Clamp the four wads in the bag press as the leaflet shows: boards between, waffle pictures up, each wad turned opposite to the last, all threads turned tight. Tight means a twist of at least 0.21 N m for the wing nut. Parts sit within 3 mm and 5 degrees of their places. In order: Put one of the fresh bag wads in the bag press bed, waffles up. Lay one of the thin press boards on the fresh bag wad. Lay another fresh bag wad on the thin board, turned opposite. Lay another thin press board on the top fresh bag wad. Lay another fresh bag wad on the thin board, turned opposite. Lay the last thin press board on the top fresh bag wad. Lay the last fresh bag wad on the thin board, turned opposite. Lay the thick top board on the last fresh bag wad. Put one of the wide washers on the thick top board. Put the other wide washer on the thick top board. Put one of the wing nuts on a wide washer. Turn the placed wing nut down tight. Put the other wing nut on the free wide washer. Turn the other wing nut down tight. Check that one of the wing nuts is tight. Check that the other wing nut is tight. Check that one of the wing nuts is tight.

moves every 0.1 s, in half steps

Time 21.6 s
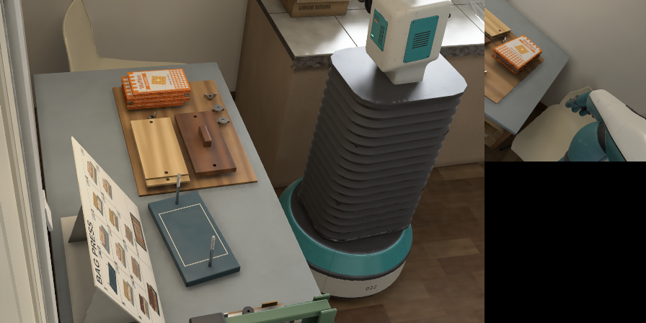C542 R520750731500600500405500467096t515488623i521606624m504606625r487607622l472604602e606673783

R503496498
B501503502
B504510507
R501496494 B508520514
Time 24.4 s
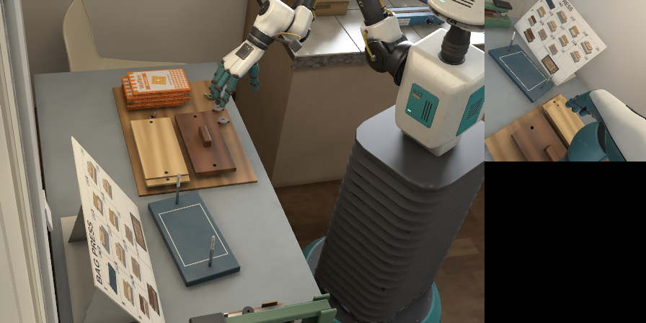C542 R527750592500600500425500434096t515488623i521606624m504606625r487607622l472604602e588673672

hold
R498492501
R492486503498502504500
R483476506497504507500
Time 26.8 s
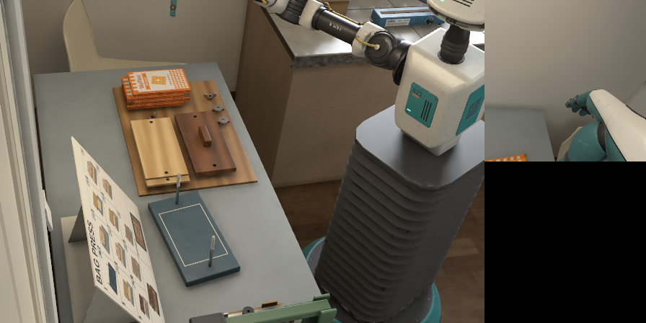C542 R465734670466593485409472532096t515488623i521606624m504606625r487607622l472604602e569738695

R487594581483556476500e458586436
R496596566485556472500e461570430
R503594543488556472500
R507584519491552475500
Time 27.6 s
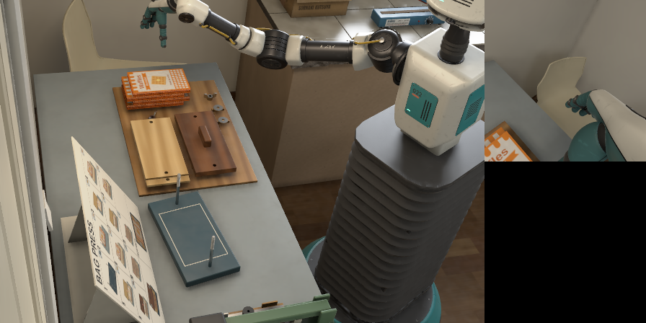C542 R465766678486598489445502584096t515488623i521606624m504606625r487607622l472604602e556760665

R512530459506528487500
R514522454507524489500
R515514453508520490500
R515506453508518490500
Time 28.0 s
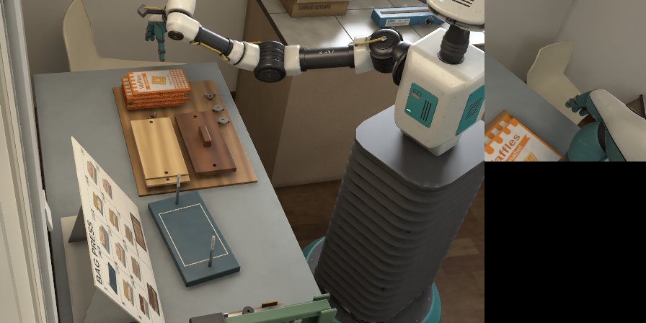C542 R467771669493600495460502592096t515488623i521606624m504606625r487607622l472604602e553761651

R515502456508516490500
R513498457507514493500
R514496461507510496500
R512494467507508496500
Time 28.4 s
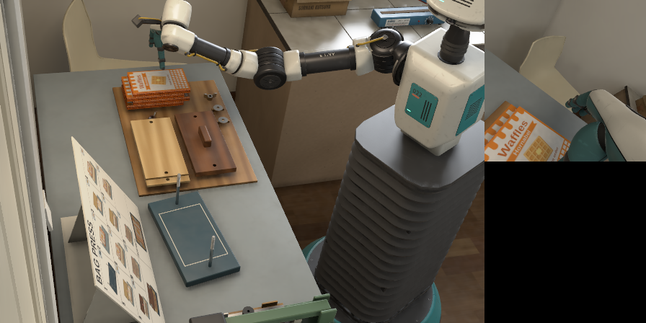C542 R470772661497600501468498595096t515488623i521606624m504606625r487607622l472604602e552760640

R510492475505506497500
R509494480503504498500
R507494489502504499500
R506496494502502499500
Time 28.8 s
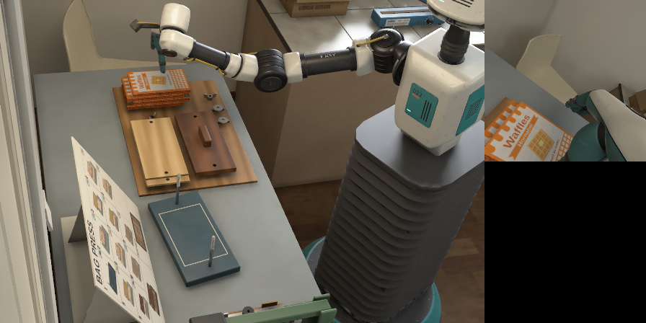C542 R470771657499600503471497596096t515488623i521606624m504606625r487607622l472604602e551759636

hold
hold
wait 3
R506494501
R507492500
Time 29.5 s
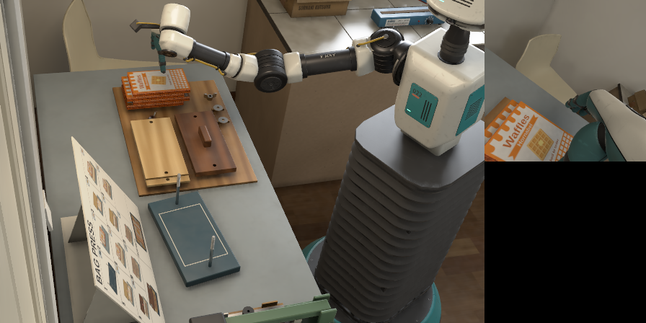C542 R471771657499600504471496596096t515488623i521606624m504606625r487607622l472604602e551759636

R507492500
hold
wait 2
Rt500498500i500503499m500501500
Rt500491496i500511495m500507497r500504498l500501499
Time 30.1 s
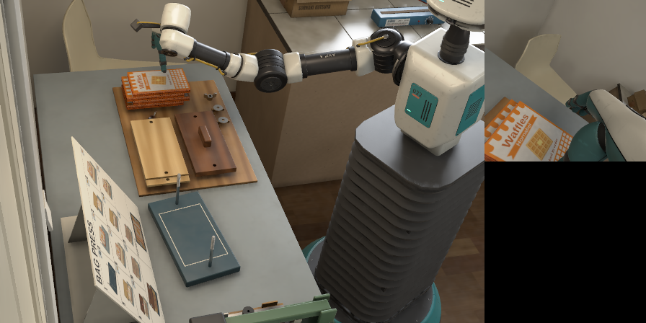C542 R471771657499600504471496596096t515486622i521608623m504607625r487607622l472604602e551759636

Rt498484491i500517490m500514492r500511494l499507495
Rt499481487i500518487m500520486r500515491l499511492
Rt504484487i500515487m500513489r500515489l498518484
Rt504491492m500509492
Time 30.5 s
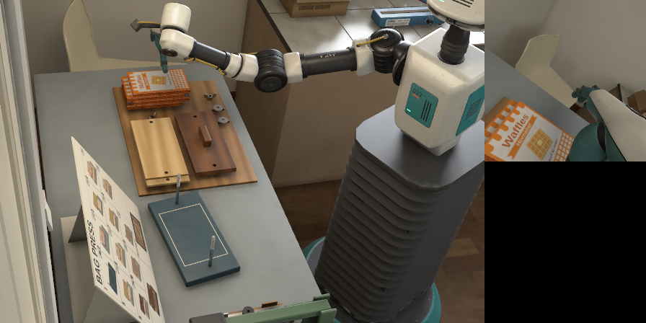C542 R471770657499600504471496596096t517465608i521627610m504626612r487624611l471618592e551759636

Rt500497496i500504495m500505495r500507494
Rm500503497r500506495
R504498500t498503503i500496504m500496504r500497503l500499501
R504510500t499510509i500488510m500488510r500488509l501494505
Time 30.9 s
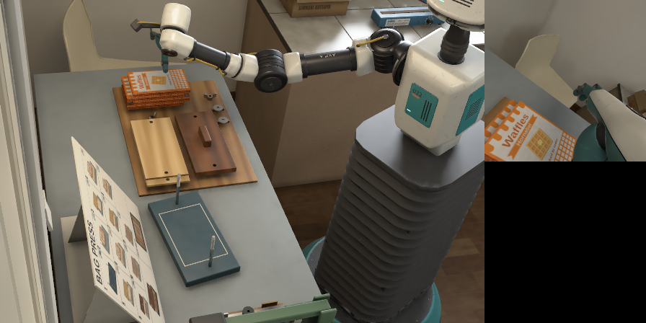C542 R471771657499600504471496596096t515466608i521627610m504627611r487627609l471618591e551759636

R504528500t500511509i500487510m500488510l501494505
R503548501t500510507i500493505m500494504r500494504
R504560500t500504503r500498502
R504560500t500503501i500495502m500498500r500499501
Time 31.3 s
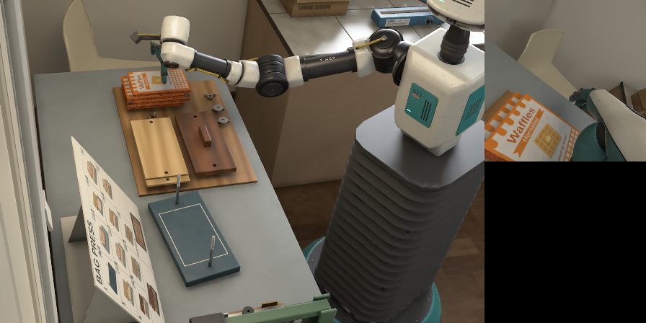C542 R471781657499600504471496596096t515477617i521617617m504618618r487617616l473611598e553764638

R504550500t500498498i500498501m500498502
R503538501t500500499
R503528501t500505502i500498501m500499500
R503522501t500499500i500501500m500499500
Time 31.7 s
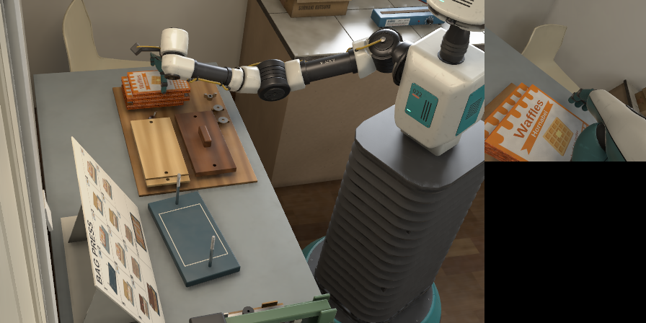C542 R471790658499600504471496596096t515479618i521614619m504616619r487617616l473611598e555769639

R504518500t500502501i500501500
R504514500t500499500
R504510500
R503502501m500501500
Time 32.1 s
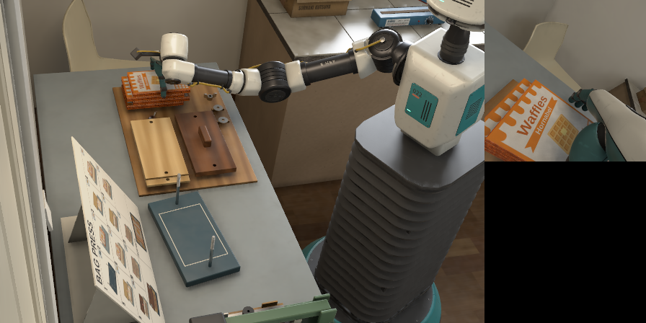C542 R471793658499600504471496596096t515478618i521616618m504616619r487617616l473611598e556771640

hold
hold
Rt500502501i500496502m500496502r500496502l499497502
Rt500505503i500494503m500495503r500494503l499490506
Ri500495503m500495503r500495503
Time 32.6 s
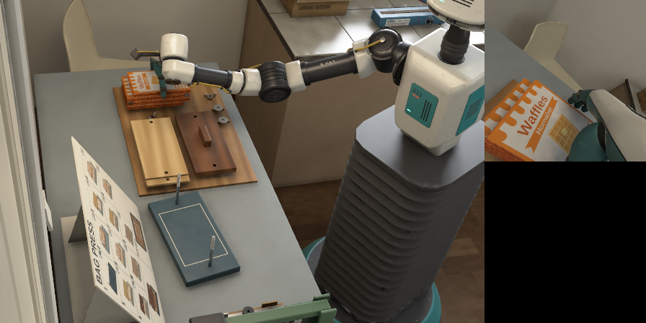C542 R471793658499600504471496596096t515480619i521612620m504613621r488613618l473604602e556771640

Ri500496503m500495503r500496503l500495503
Rt500504503i500496503m500495503r500496502l500495503
Rt500504502i500499500m500495502r500495502l500495502
Rt500500499m500495501r500495501l500497501
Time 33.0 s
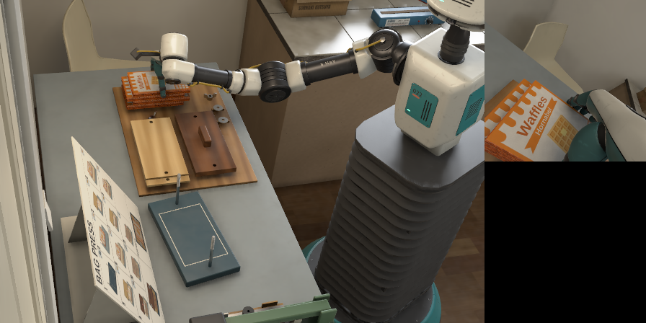C542 R471793658499600504471496596096t515482621i521610623m504608625r488608621l473595607e556771640

Rt500506502i500495502m500499500r500494501l499506497
Rt500515505i500492503m500499500
Rt500523506i500490503m500497500r500498501
Rt500525506i500489503m500495501r500497501
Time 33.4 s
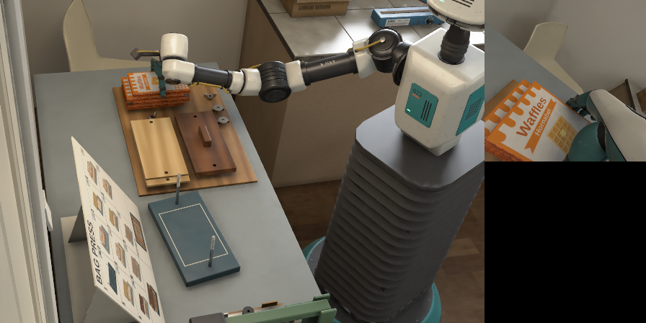C542 R471793658499600503471496596096t515485622i521607624m504606625r487605621l472600604e556771640

hold
Rt500519504i500488504m500495501
Rr500496501
Rr500496501
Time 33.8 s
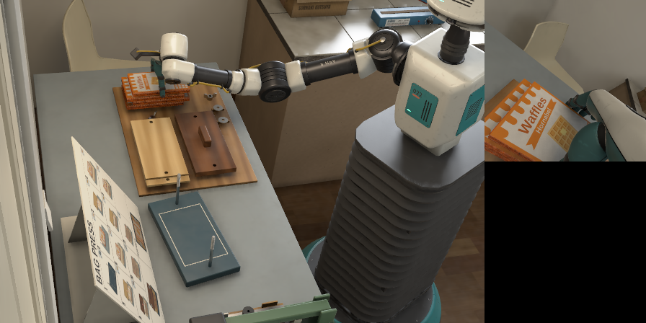C542 R471793658499600503471497596096t515490623i521605624m504604625r488604622l472601604e556771640

hold
Rt500520504i500486503m500492501l501498502
hold
R504496500
R504492500
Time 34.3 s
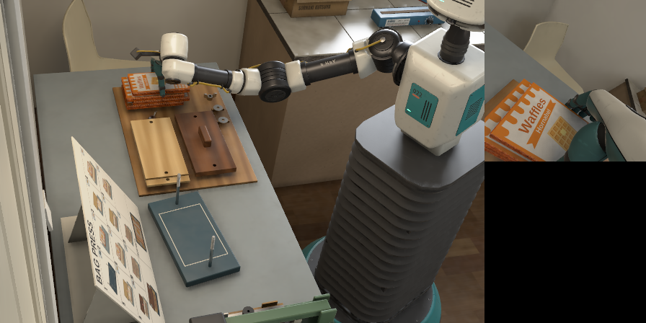C542 R471793658499600503471497596095t515491624i521601625m504601626r488602622l473597606e556771640

R504486500
R503480501
R503474501i499490502r500498500l499500500
R504468500
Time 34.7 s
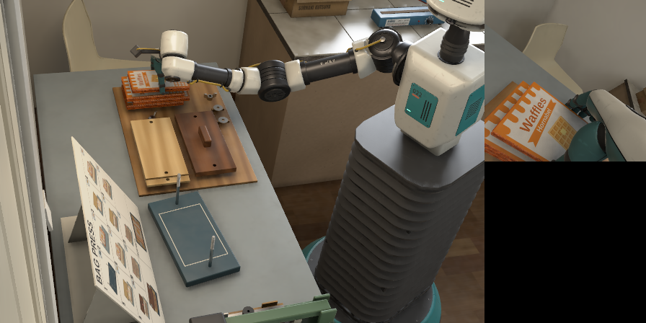C542 R471790658499600503471496596092t515494625i521601625m504600626r488601622l473596606e555770640

R506458499
R505448497r500497500l500502499
R507442484500494500500
R513446457500484500500
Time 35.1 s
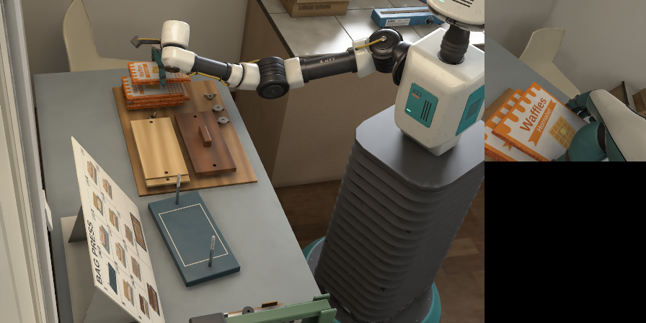C542 R471782657499600503470496595091t515494625i521601626m504600626r487600622l473595607e554766638

R520452429500474500500
R526466409499468498500r500496500
R528476398499464498500
R530482392499462498500
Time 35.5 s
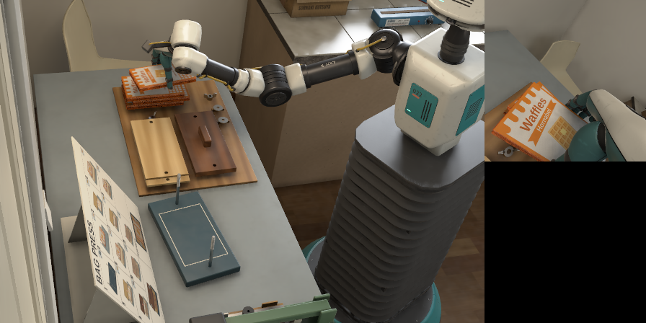C542 R476775640499600503451497587090t515494625i521600626m504600626r487599622l473595607e556769631

R530482392499462498500
R531482394499462498500
R530482392499460498500t499514502r501496501
R528482393498462501500
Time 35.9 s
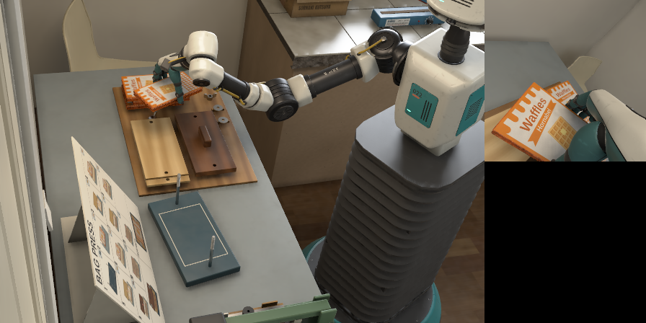C542 R481772618499600503429498571090t515495625i521600626m504599626r487599622l473596607e560773620

R528482393498462501500
R529482395499462498500
R529484395499462498500
R528486393499462498500
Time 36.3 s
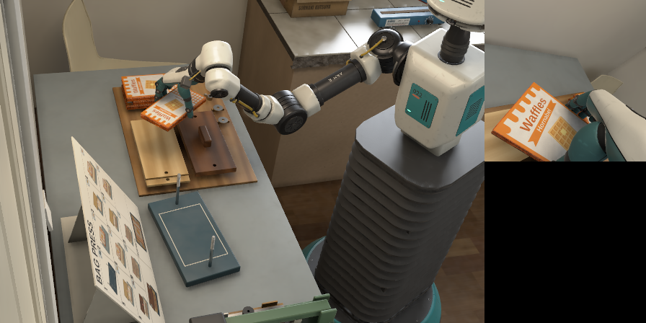C542 R487769597499600502413498550090t515495625i521600626m504599626r488599622l473596607e564774607

R530488392499460498500
R530490392498460501500
R530494392498462501500
R528496393499462498500
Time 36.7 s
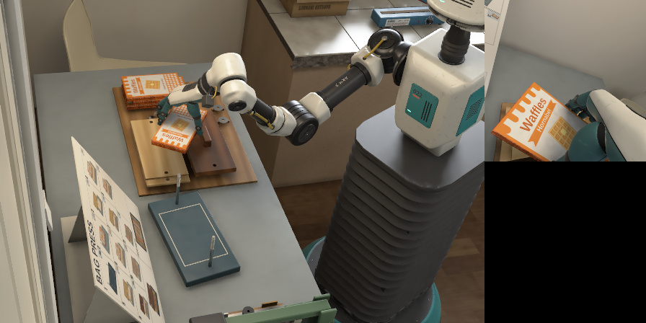C542 R492768575499600501403498524090t515495625i521600626m504599626r488599622l473596607e571772595

R528496393499462498500t498514503i501493502m500496501r500496501
R530496392497462499500
R530498392497462499500
R530496392498460501500m500496500r500497500
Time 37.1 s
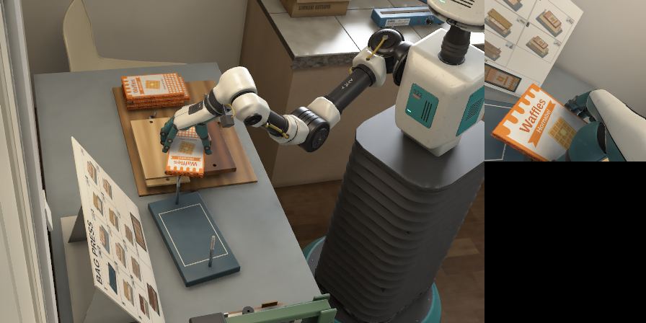C542 R498768553500600501400500497091t514494625i521600626m504599627r488599622l473596607e577769586

R528496393500460500500
R528496393500462500500
R528496398497464499500t500514502i499492501r500496501
R525500411497468499500
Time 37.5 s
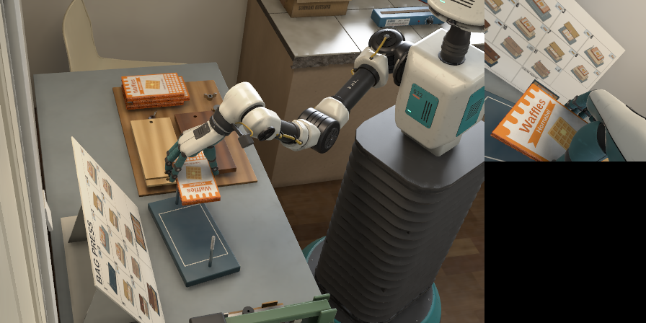C542 R503768532500600501404500471091t514494625i521600626m504599626r488599622l473596607e581762578

R521504428497474499500
R515512448498482501500t501514503i500494502
R512516467498488501500
R507510484t500516502i500491501m500494500r500497500l499500500
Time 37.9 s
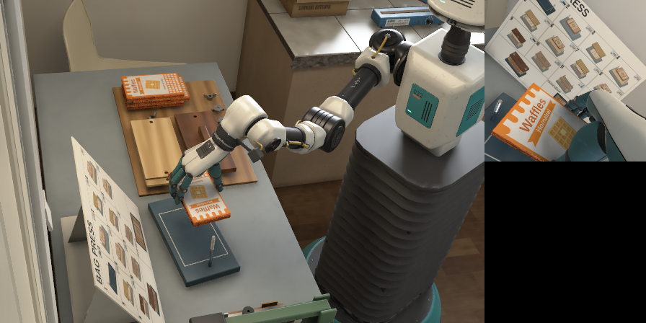C542 R506771520500600500410500457092t515493625i521601626m504599626r487599622l473596607e583759575

R504500495500498500500
hold
hold
R497514502499498503500
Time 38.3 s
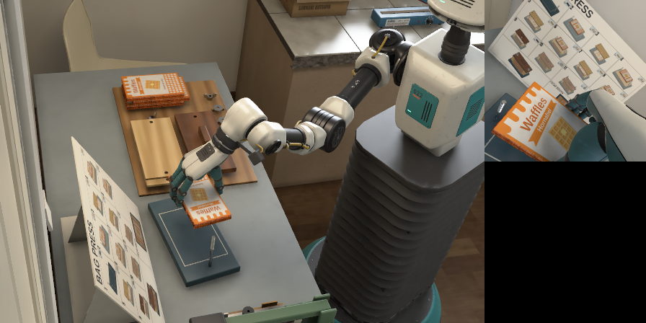C542 R507772519500600500410500457089t515495625i521599625m504598626r487598622l472594607e583759575

R490536504500498504500r500496501l500502499
R490562504
R497574502
R503576501
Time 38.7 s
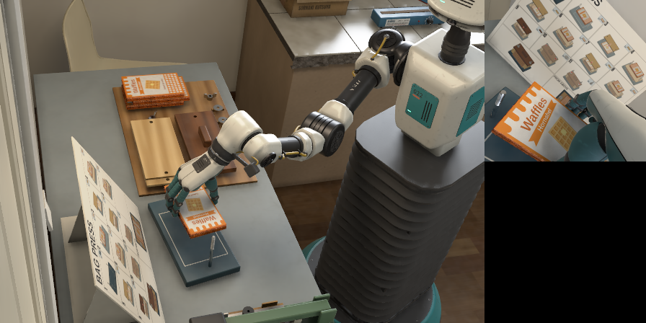C542 R504783520499600500410499456088t515495625i521598625m504598626r487598623l472594607e584765577

R504568500
R504556500
R503546501
R503534501t498516502i501493501r500498500
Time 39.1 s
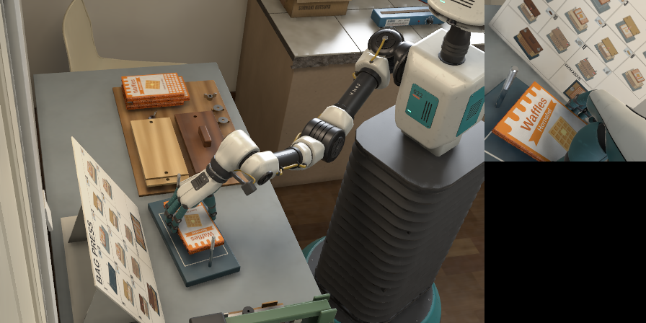C542 R505796520499600500410499456088t515495625i521598625m504598626r487598623l472594607e586771579

R503526501
R503518501
R503516501t499515502r500496501
R503510501
